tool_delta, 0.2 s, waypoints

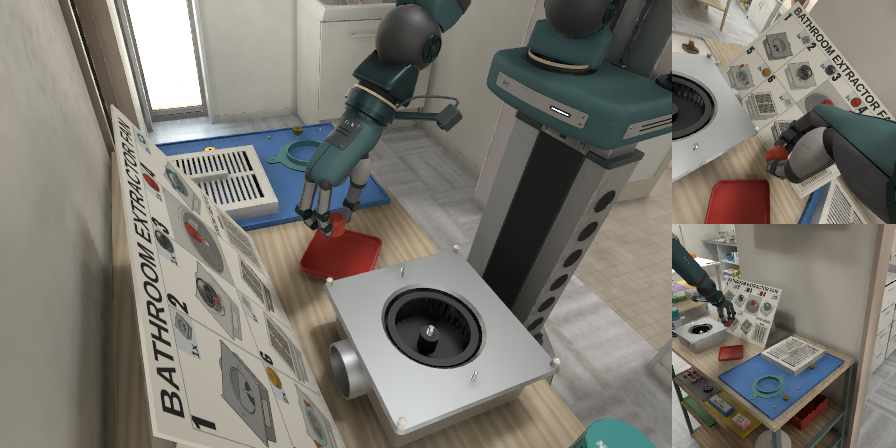R 17 358 440, 0 100 0, -75 0 -67, 20, tips 16 27 125, 21 63 126, 4 62 125. Base. Camera 496, 3 64 77, 100 -5 0

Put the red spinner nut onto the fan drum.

R557495502500500489486t502516496i499488496m501496499 B500500500
